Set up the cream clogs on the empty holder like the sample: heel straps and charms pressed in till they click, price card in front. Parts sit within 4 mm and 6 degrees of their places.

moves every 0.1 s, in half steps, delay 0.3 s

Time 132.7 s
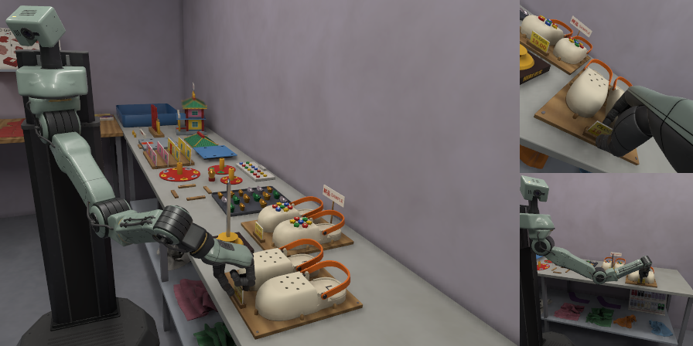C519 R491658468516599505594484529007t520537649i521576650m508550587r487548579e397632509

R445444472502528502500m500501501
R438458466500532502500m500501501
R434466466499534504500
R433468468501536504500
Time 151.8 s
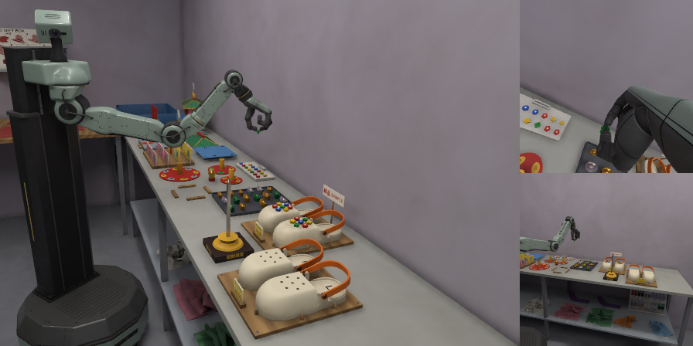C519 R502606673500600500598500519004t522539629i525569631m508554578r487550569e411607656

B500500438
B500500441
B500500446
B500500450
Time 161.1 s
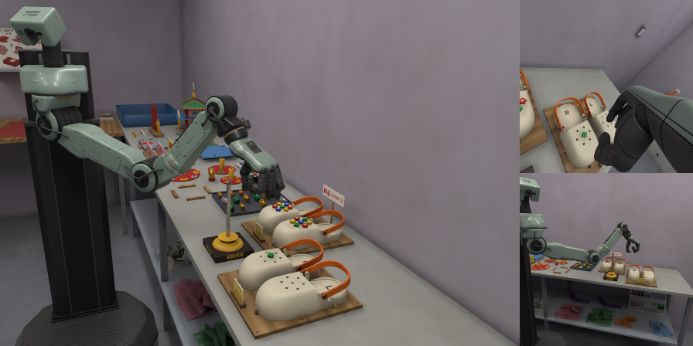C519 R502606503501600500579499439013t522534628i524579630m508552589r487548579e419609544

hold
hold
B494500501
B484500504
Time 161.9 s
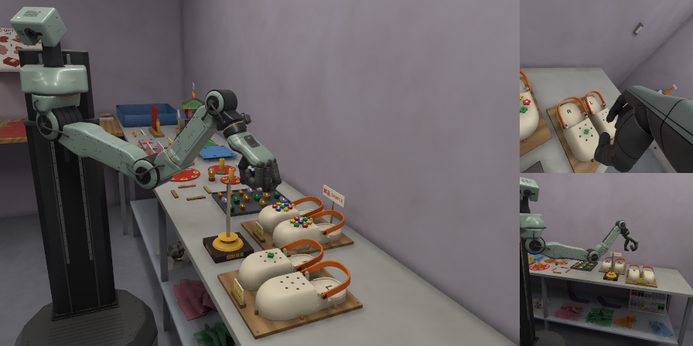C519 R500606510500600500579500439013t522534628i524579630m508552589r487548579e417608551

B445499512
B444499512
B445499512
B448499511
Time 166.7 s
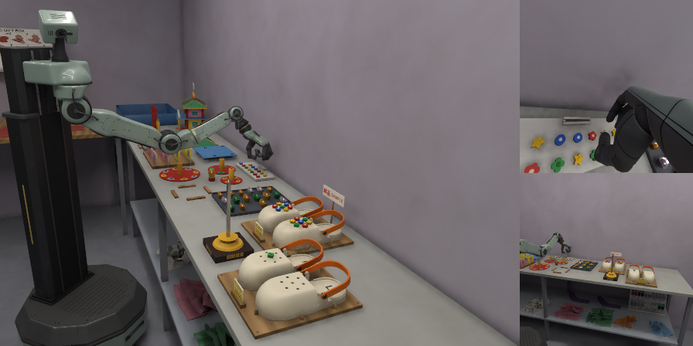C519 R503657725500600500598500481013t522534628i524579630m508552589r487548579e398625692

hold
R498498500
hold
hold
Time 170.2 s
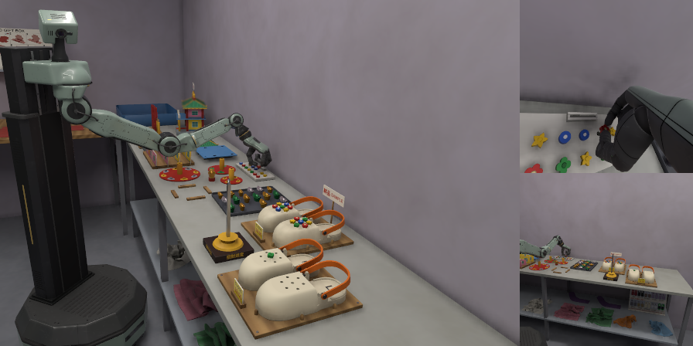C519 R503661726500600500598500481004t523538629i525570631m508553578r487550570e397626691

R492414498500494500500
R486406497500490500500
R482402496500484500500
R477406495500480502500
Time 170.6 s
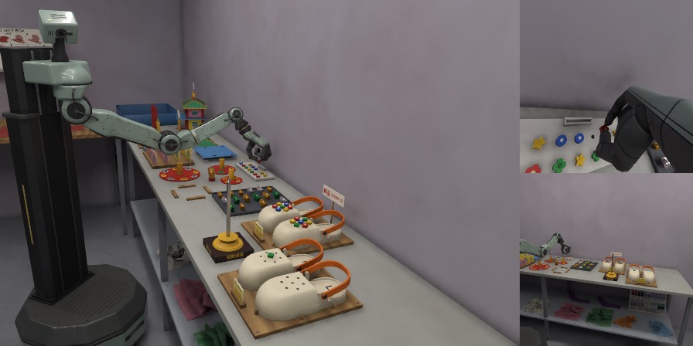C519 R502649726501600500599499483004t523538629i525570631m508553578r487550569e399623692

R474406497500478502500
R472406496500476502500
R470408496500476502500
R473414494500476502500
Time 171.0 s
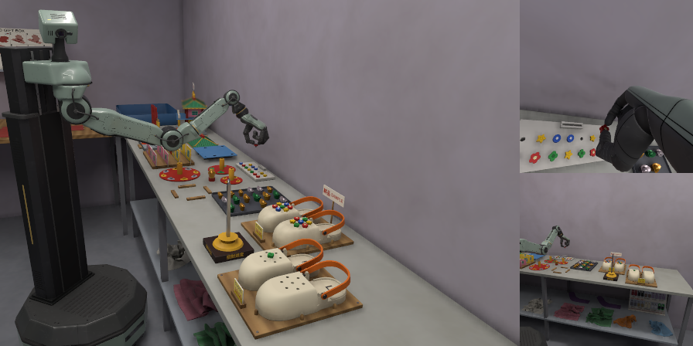C519 R497627725501600500600499497004t523538629i525570631m508553578r487550569e401618692

R478430495500480502500
R484448497500486502500
R490470498500492500500
hold
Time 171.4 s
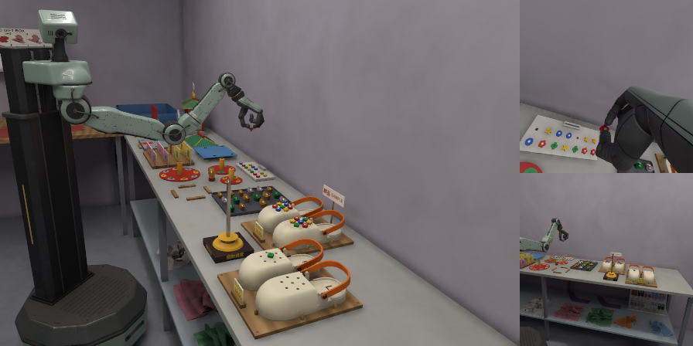C519 R491609724501600500599500515004t523538629i525570631m508553578r487550569e404611690

hold
hold
hold
hold
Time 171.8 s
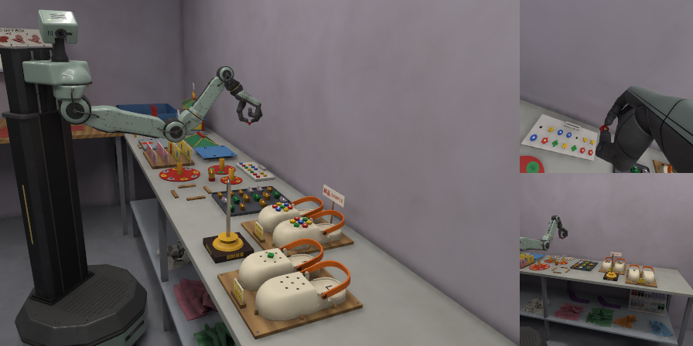C519 R490605723501600500598499518004t523538629i525570631m508553578r487550569e405609690

R500500502
hold
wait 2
B500500499
B500500493
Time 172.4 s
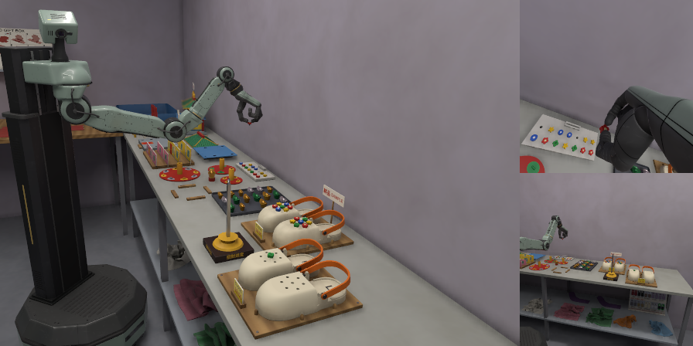C519 R490605724501600500598500518004t523538629i525570631m508553578r487550569e405609690

B500500484
B500500476
R501500496502500500500 B500500469
B500500461
B500500455
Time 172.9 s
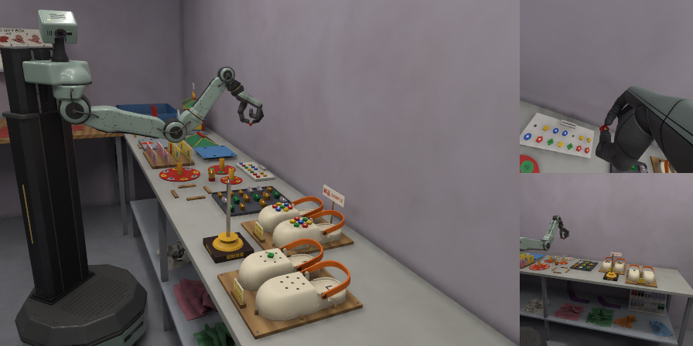C519 R493605715501600499599499514004t523538629i525570631m508553578r487550569e406609686

R500500498 B500500450
B500500445
R498498498 B500500441
R498498498 B500500438
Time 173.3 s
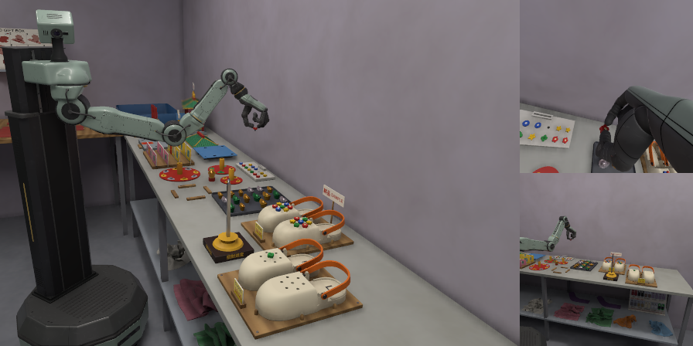C519 R499605688500600500600500500004t523538629i525570631m508553578r487550569e409609670

B500500436
B500500435
B500500435
B500500437
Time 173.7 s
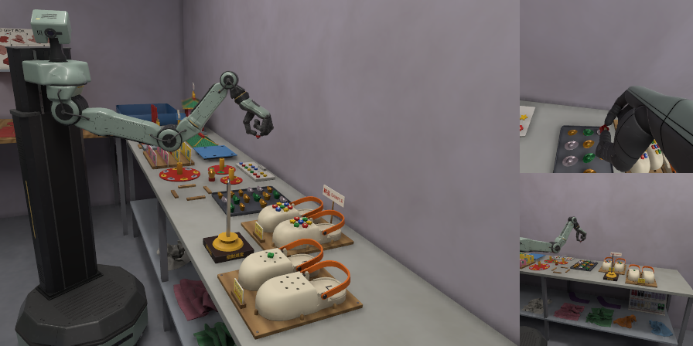C519 R500605648500600500598500481004t523538629i525570631m508553578r487550569e409609648

B500500439
B500500441
B500500445
B500500450
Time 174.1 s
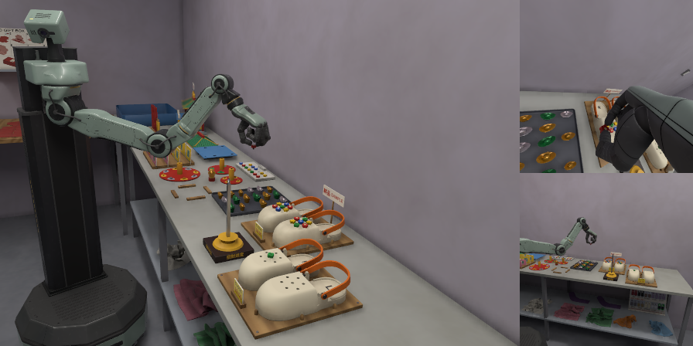C519 R494605608500600500593500462004t523538629i525570631m508553578r487550569e405609626

B500500457
B500500463
R502500502 B500500470
B500500477
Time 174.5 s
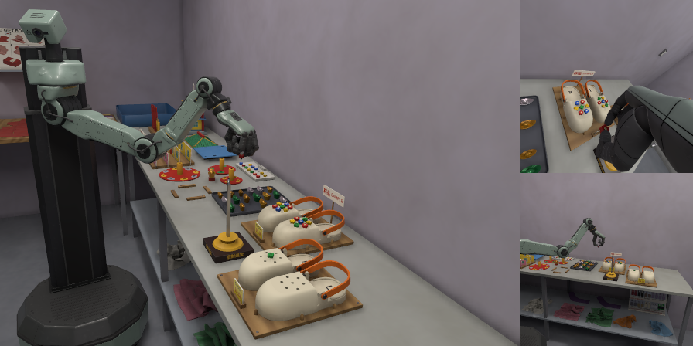C519 R484605577501600500585500448004t523538629i525570631m508553578r487550569e398609609

B500500484
R501500504 B500500493
B503500499
B510500501
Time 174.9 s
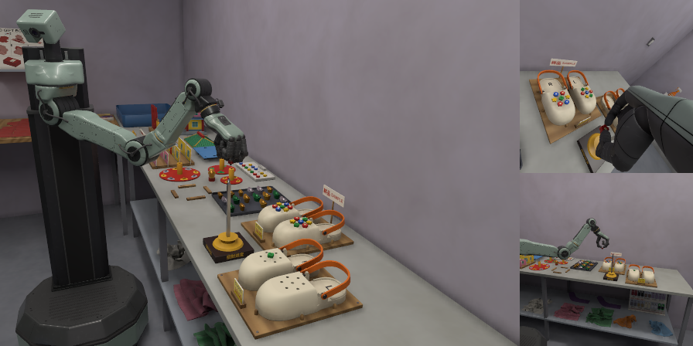C519 R477605563501600500581500442004t523538629i525570631m508553578r487550569e394609601

B519500500
B528500500
B535500500
B542500500
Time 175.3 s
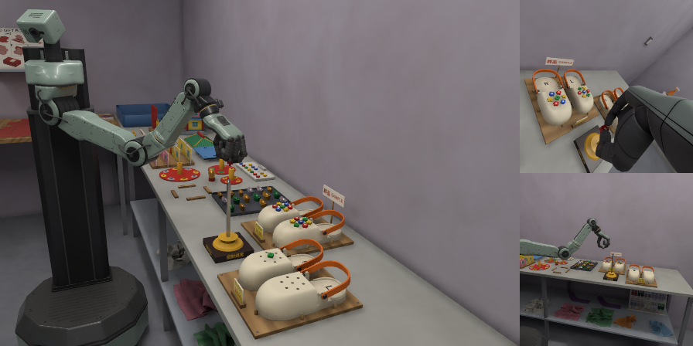C519 R479605560501600500581499441004t523538629i525570631m508553578r487550569e396609598

B548500499
B553500499
B556500500
B559500500
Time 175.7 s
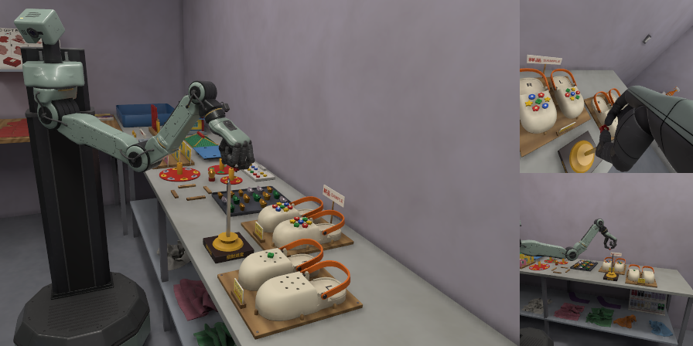C519 R486605543501600500581499441004t523538629i525570631m508553578r487550569e403609581

B560500499
B559500499
B557500499
B554500500
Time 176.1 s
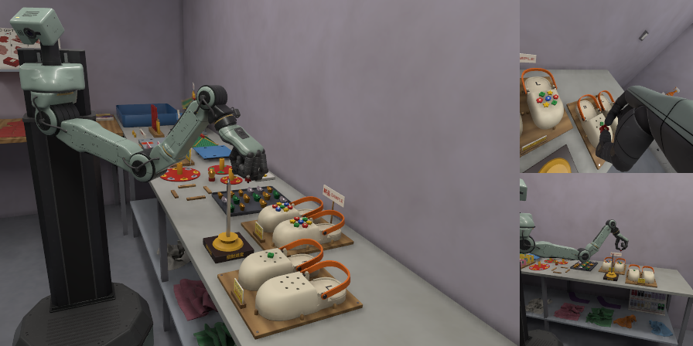C519 R496605518500600500581500441004t523538629i525570631m508553578r487550569e413609557

B549500500
B543500500
B537500499
B529500499
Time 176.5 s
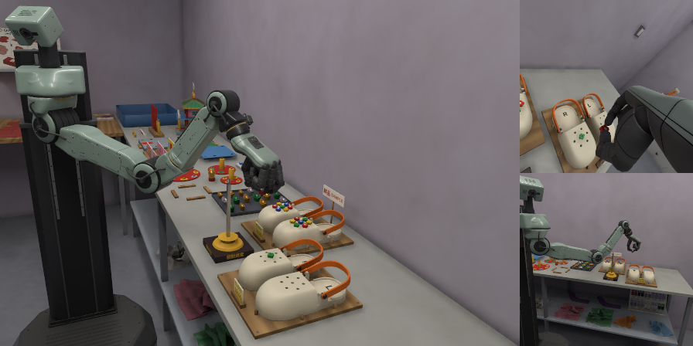C519 R506605496500600500581500441004t523538629i525570631m508553578r487550569e423609534

B521500500
B512500500
hold
hold
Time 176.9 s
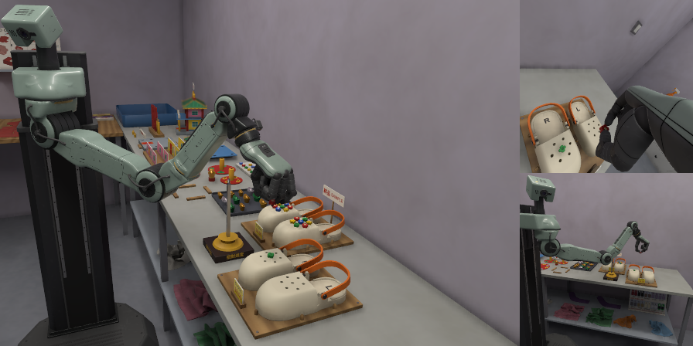C519 R511606483500600500581500441004t523538629i525570631m508553578r487550569e428609522

hold
hold
hold
hold
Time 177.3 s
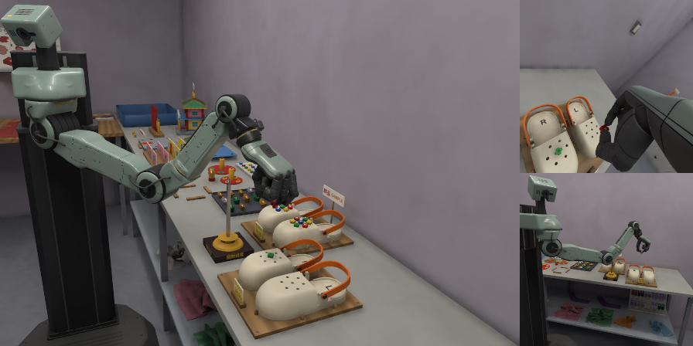C519 R511605483501600500581499441004t523538629i525570631m508553578r487550569e429609521

hold
R493530515500488500500
R486566530500474500500
R482586535500468500500
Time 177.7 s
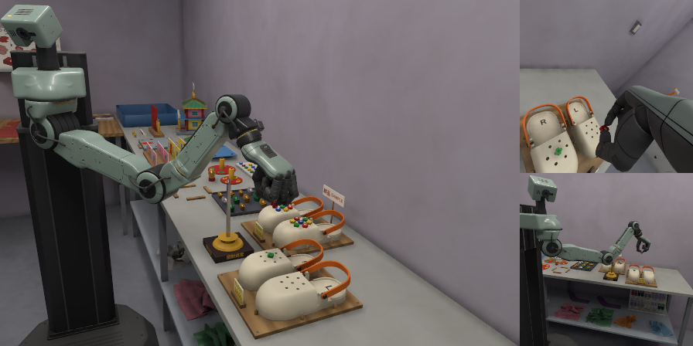C519 R512605482500600500581500441004t523538629i525570631m508553578r487550569e429609521

R482588537500466500500
R482592537500466500500
R485594534502470500500
R489590522502480500500
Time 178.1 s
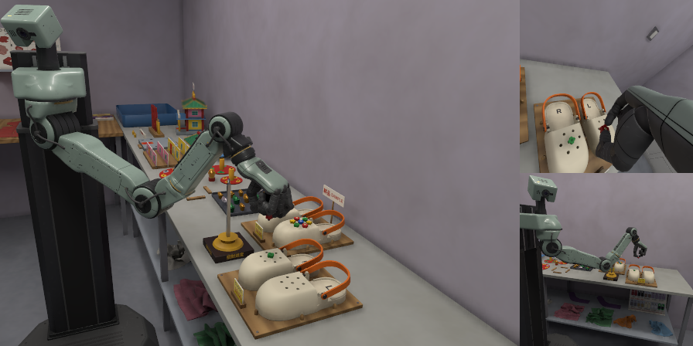C519 R508622490501600499592499461004t523538629i525570631m508553578r487550569e423626523

R494582511502490500500
R497562505
R499542504500498500500
R500520502
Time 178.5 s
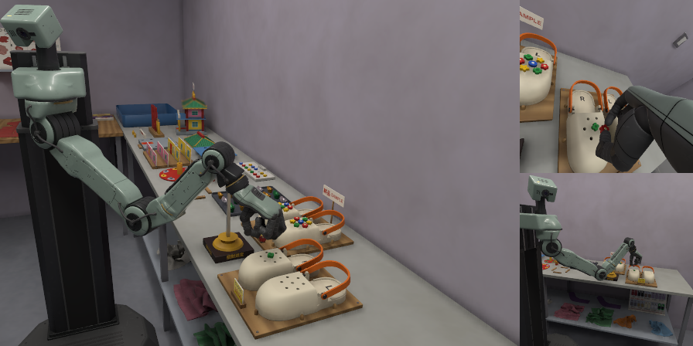C519 R506642495501600500597499476004t523538629i525570631m508553578r487550569e415640525

hold
hold
hold
R500500500
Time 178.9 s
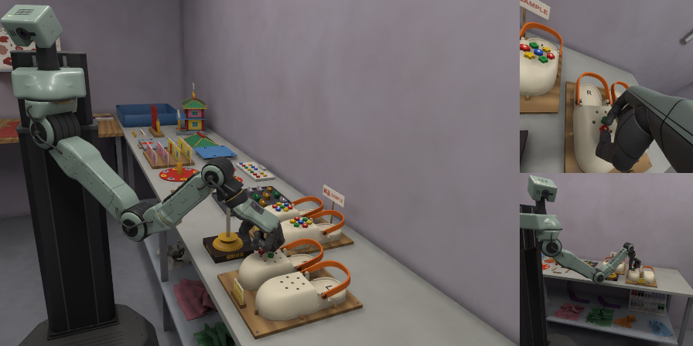C519 R506648495501600500597499477004t523538629i525570631m508553578r487550569e413643526

hold
R498500498
hold
R500500500
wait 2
R498500498
R498502498
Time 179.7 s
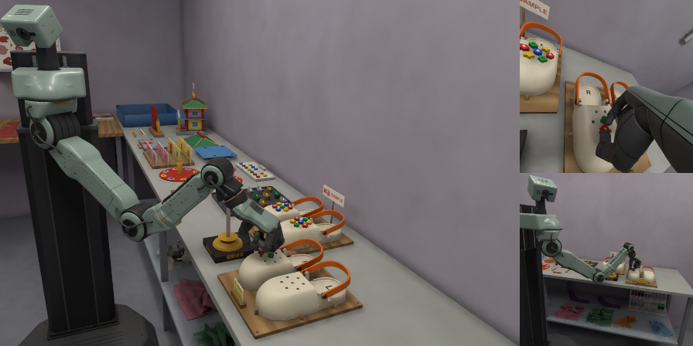C519 R505648495501600500597499477004t523538629i525570631m508553578r487550569e413643526

R500506498502500502500
R500510500
R500506500500500500500
hold
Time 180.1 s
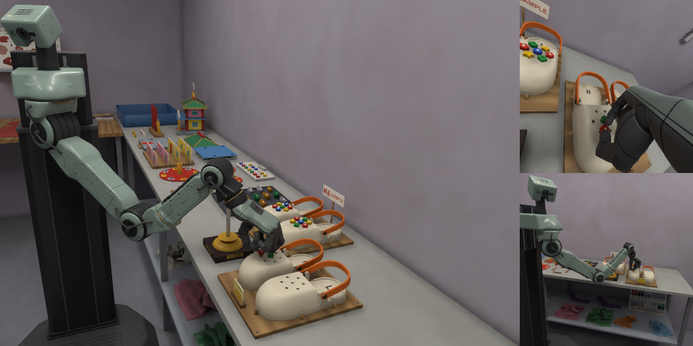C519 R505649495500600500597500477004t523538629i525570631m508553578r487550569e413643526

hold
hold
Rt500502500i500498499
Rt499500500i500499500
Rt500499500i500501500
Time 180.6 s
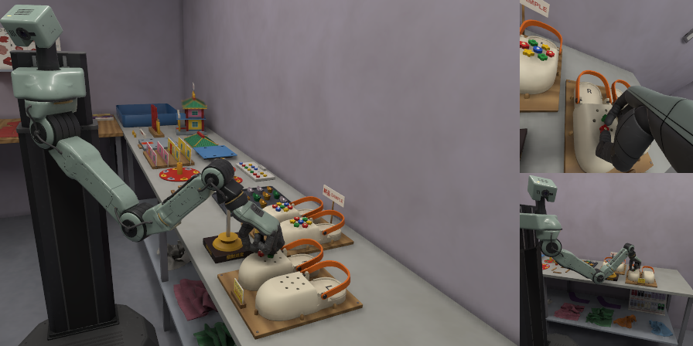C519 R505649495500600500597500477004t523538629i525570631m508553578r487550569e412643526

hold
Rt501498500i500502500
Rt500496500i499506500m500499505r500499505
Rt500498500m500499508r500499507
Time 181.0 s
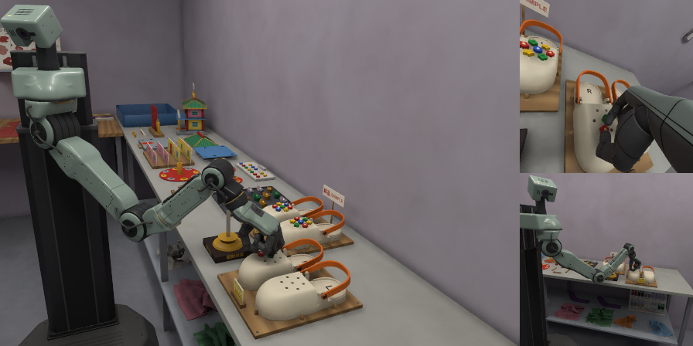C519 R505649495500600500597500477005t522538629i524571631m508553578r487550569e412643526

Rm500499509r500499507
Rt500501500m500500506r500499505
hold
R500482498500502500500t500498500i500503500m500500502r500500502
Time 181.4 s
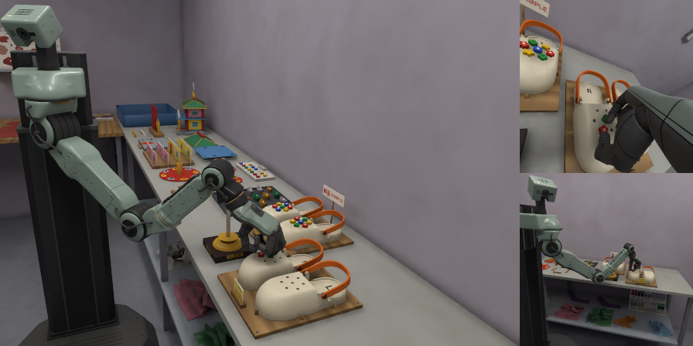C519 R505649495500600500597500477010t523535629i524576631m508552585r487549576e412643526

R501450496500506500500
R506440489500514500500r500500501
R512458480500526500500
R516476475500534500500
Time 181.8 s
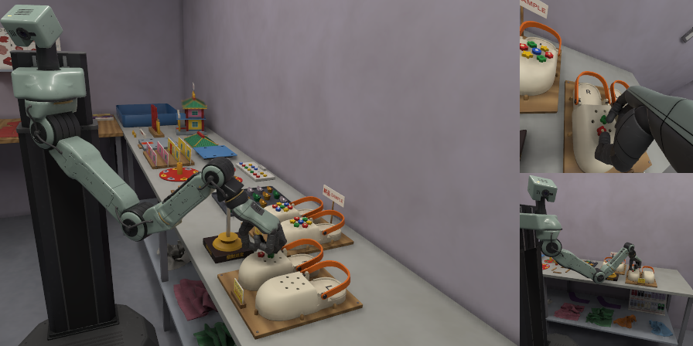C519 R506644494500600500597500475012t522534629i524579631m508552589r487549579e414641525

R518484473500536500500
R518488473498534500500
R518488473498534500500
R515492477498530500500
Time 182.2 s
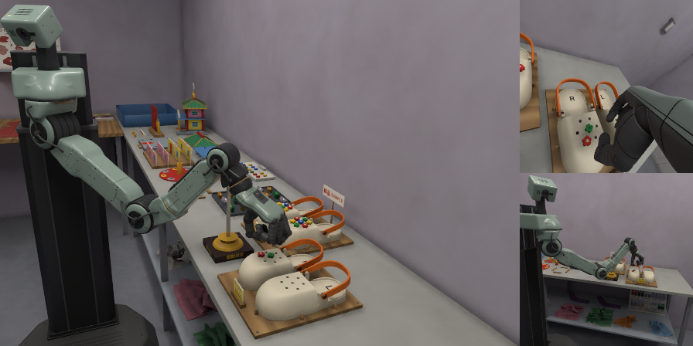C519 R509638489500600501588501453013t522534629i524580631m508552589r487548579e419634525

R512492482498524500500
R506496489500516500500
hold
hold
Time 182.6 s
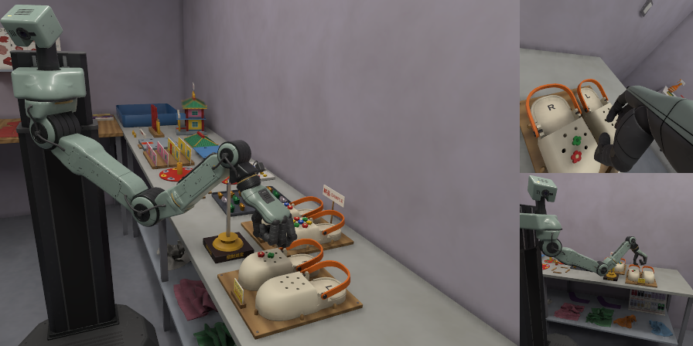C519 R512636484500600500575500434013t522534629i524580631m508552589r487548579e422629526

R500500500498500500500
hold
hold
B496500497
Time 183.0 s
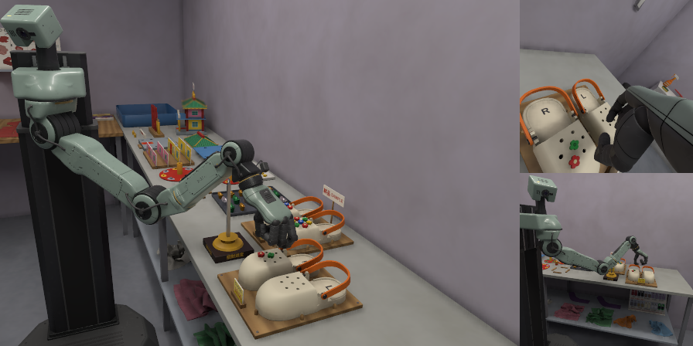C519 R513635483500600500573500432013t522534629i524580631m508552589r487548579e423629527

B485500490
B471501480
B461501473
R495494503 B457501472
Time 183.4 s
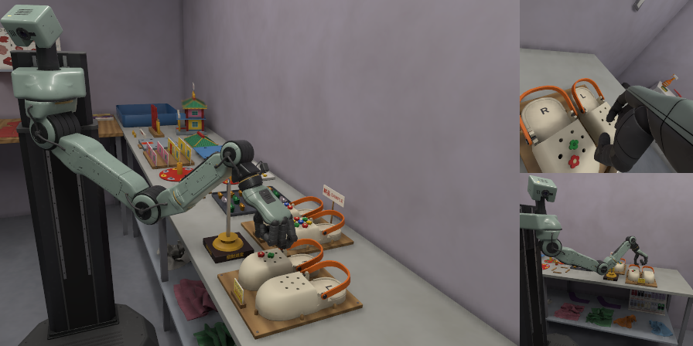C519 R511636483500600500573500431013t522534629i524580631m508552589r487548579e421629528

B460501474
B470501479
B484500489
B496500499
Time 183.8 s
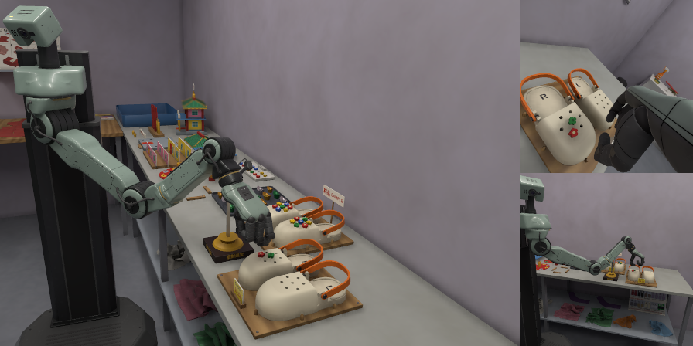C519 R495635486500600500566500425013t522534629i524580631m508552589r487548579e410629537

B501500507
R502502498 B501500513
B500500519
B500500525
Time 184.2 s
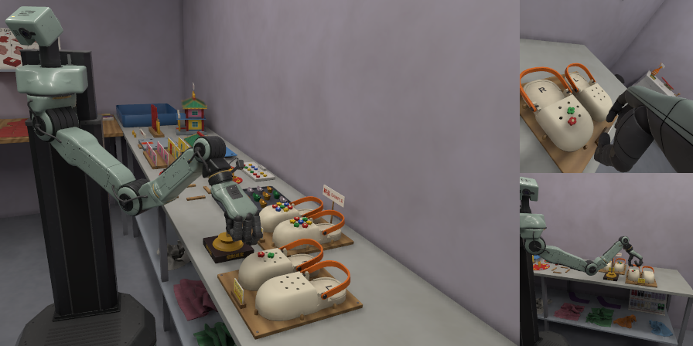C519 R493636487500600500566500424013t522534629i524580631m508552589r487548579e408629540

R500500502 B500500531
R502502502 B500500537
B500500542
B500500546
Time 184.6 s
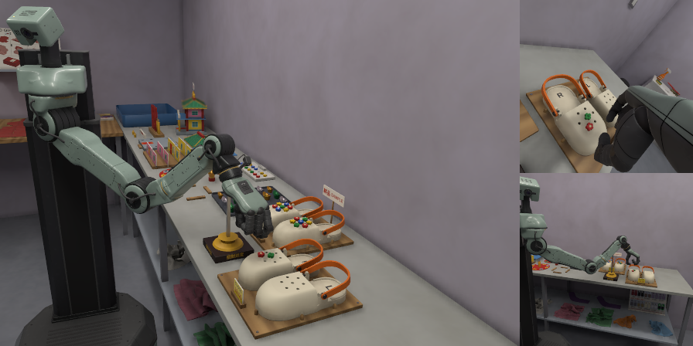C519 R501635500500600500571500430013t522534629i524580631m508552589r487548579e412629547

B500500550
B500500555
B500500558
R502498502 B500500561
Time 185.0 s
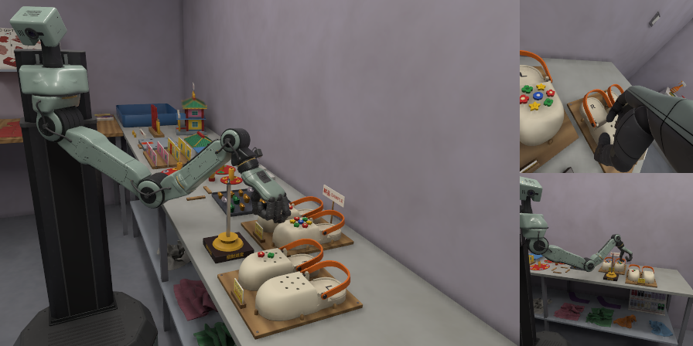C519 R513635527500600500580500440013t522534629i524580631m508552589r487548579e419629560

R500498502 B500500563
B500500566
B500500567
B500500567
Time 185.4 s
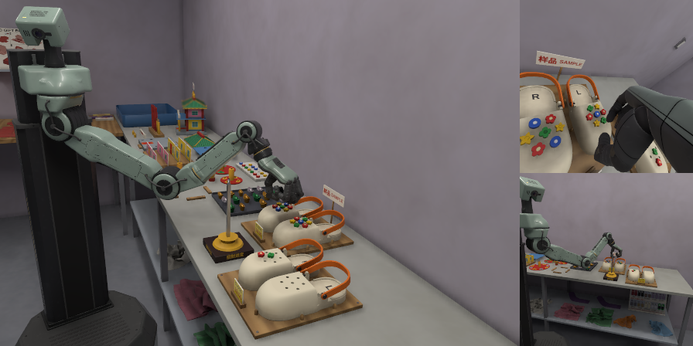C519 R524635565500600500590500457013t522534629i524580631m508552589r487548579e426628579

R500500500 B500500567
B500500567
B500500566
B500500564
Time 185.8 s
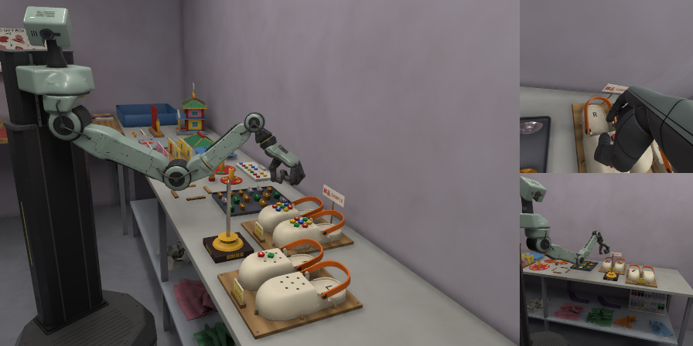C519 R528635608500600500597500476013t522534629i524580631m508552589r487548579e428629602

B500500562
B500500559
B500500556
B500500552
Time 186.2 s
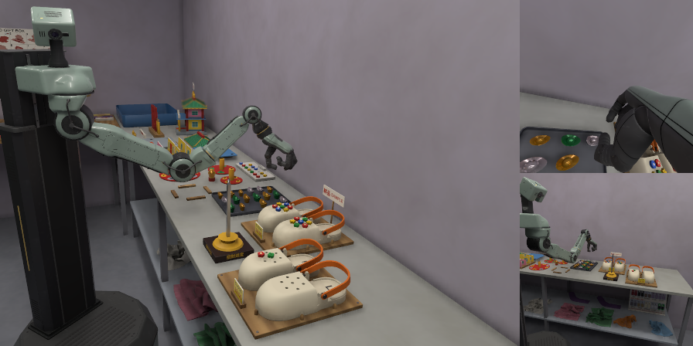C519 R522635649500600500600500496013t522534629i524580631m508552589r487548579e426629623

B500500548
B500500544
R500500498 B500500539
B500500533
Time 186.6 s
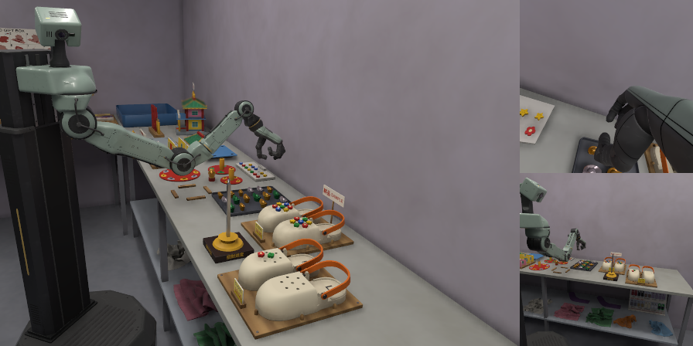C519 R512635681500600500599500513013t522534629i524580631m508552589r487548579e421629640

B500500527
R500498498 B500500521
B500500515
R501500496 B500500509
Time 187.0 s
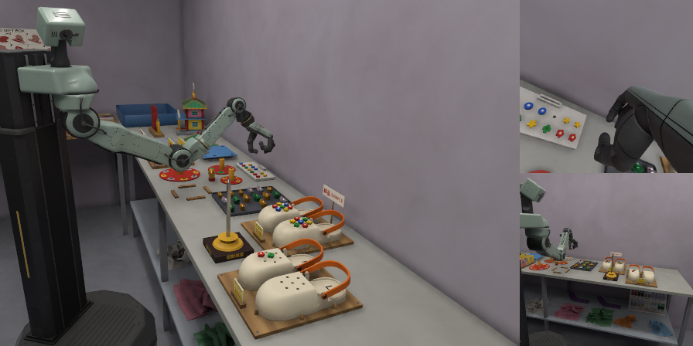C519 R502635701500600500597500523013t522534629i524580631m508552589r487548579e417629650

hold
hold
R502502500500502500500
R506520509500512500500
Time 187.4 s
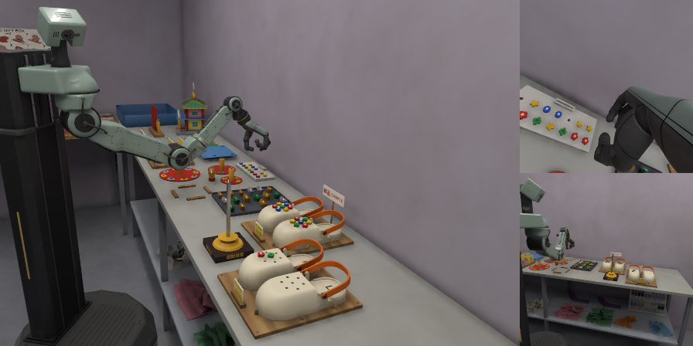C519 R499635706500600500596500526013t522534629i524580631m508552589r487548579e415629653

R512538521500522500500
R515550526500530500500
R519554528500534498500
R518556530500534498500
